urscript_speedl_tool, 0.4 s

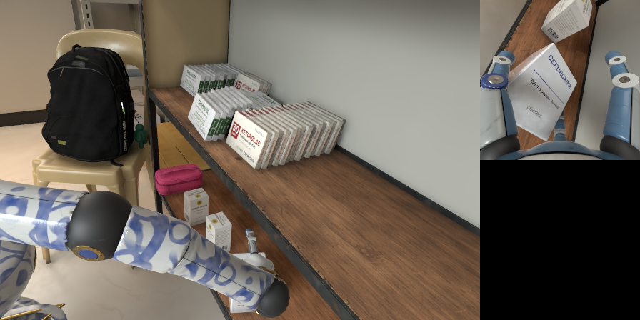R 65 641 599, -8 56 82, 83 -41 37, 142, tips 0 -82 147, 71 41 147, -71 41 147. Camera 732, 3 48 87, 100 -6 0

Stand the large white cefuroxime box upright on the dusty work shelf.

speedl(in_tool([0.001, -0.001, 0.004, 0.00, 0.00, 0.00]), a=5)
rq_move(4)
set_thumb([0.000, 0.020, 0.000])
set_index([-0.017, -0.010, 0.000])
set_middle([0.000, 0.000, 0.000])
